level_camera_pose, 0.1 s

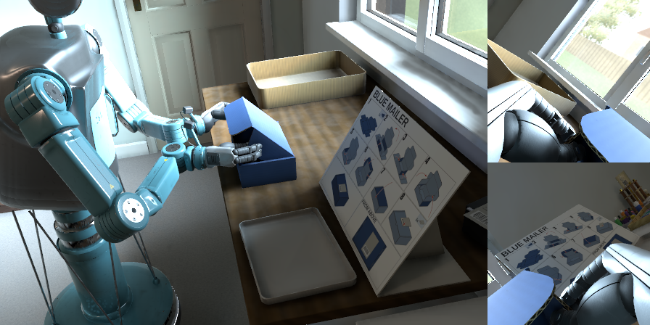R -26 588 1084, 89 9 45, 46 -14 -88, 0, tips 16 38 123, 18 52 125, 4 51 125. L -56 586 1302, 97 8 -21, -22 13 -97, 0, tips 16 -42 123, 17 -55 126, 4 -55 124. Base. Camera 1457, -5 50 86, 99 10 0
R493647521589509545546486412000t500500500i500500500m500500500 L486646576597508479478513403000t500500500i500500500m500500500 B500500500

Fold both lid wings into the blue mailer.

R492651522588506548548486413000t500518493i501483492m500494497 L485651575597505477476514404000t500481491i502520491m500505498
